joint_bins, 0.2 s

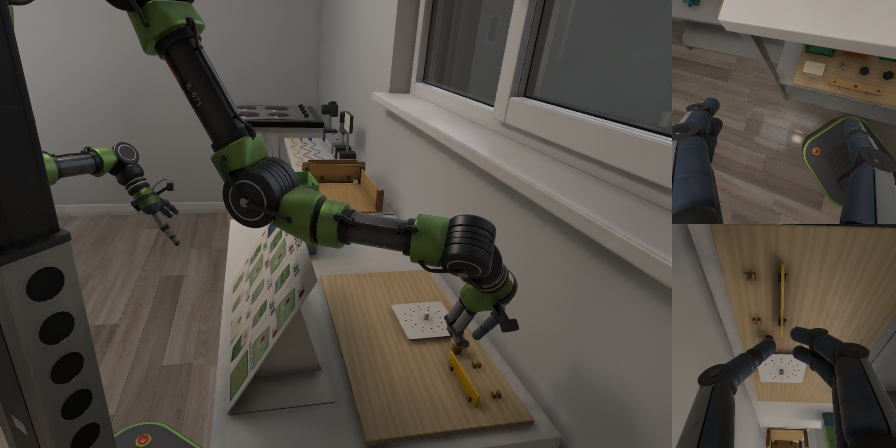R joints 80 25 67 37 -66 140, 262 -768 1010, 18 14 -97, -73 68 -4, 16, tips 0 -17 146, 12 15 146, -12 16 147. L joints 2 -26 110 40 -87 32, 360 130 948, 51 -19 -84, -60 -77 -19, 126, tips 0 75 145, 12 -74 147, -12 -74 147. Torso joints 834. Base. Camera -433 -860 1513, 80 44 -41, 50 -86 5

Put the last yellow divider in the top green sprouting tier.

129 131 119 124 137 133 32 128 128 128 128 128 128 128 128 128 128 128 128 128 128 128 255 128 128 128 128 128 128 128 128 128 128 128 128 128
